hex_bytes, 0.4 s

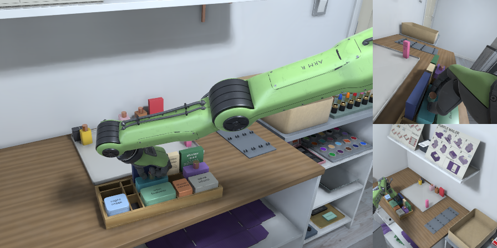R -85 583 773, -7 96 28, 93 -4 37, 25, tips 15 27 125, 23 67 126, 7 66 125, -10 40 65. Base. Camera 662, 1 48 88, 100 -2 0

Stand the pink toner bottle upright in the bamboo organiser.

80F7FE7AF800800800C1680080080080080080080080080080080480D800800800
